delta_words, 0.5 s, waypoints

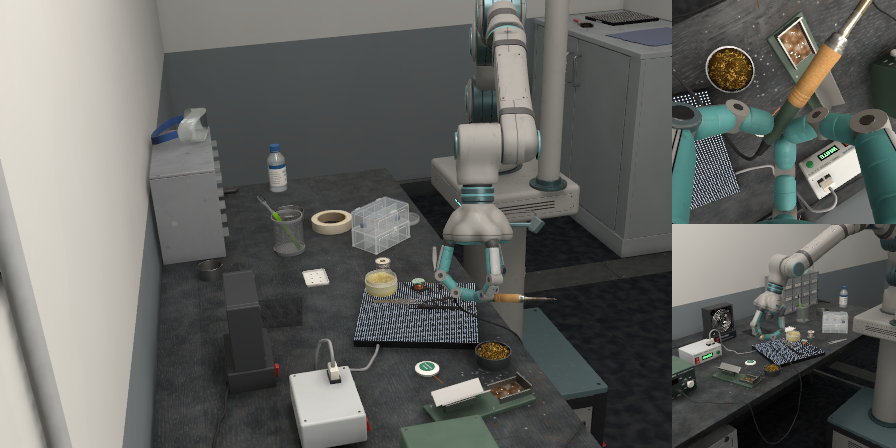R 215 700 1218, -4 93 -36, -66 -30 -69, 9, tips 0 -21 161, 6 6 160, -11 7 159. Camera 849, -2 40 92, 100 6 0

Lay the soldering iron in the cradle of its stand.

R left 34 down 10 near 78 tipaway 1 ccw 40 tipleft 16 close 9t500506497i497496497m503497498
